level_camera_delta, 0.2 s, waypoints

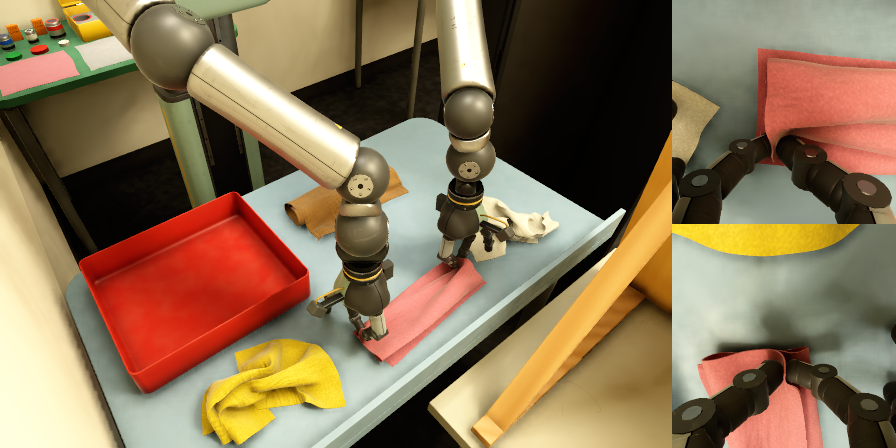R 36 686 434, 4 100 -5, -59 6 80, 0, tips 0 -9 144, 23 77 145, 0 8 146, -23 78 145. L 220 683 585, 5 100 -7, -74 -1 -67, 0, tips 0 4 144, 23 -77 145, 0 -11 149, -23 -78 145. Base. Camera 714, -1 70 71, 100 2 0

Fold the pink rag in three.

R497502503501500501501t500509496i500501500m500487494r500500500 L497501506501500501500t500491496i500499500m500521490r500500500 B500500500
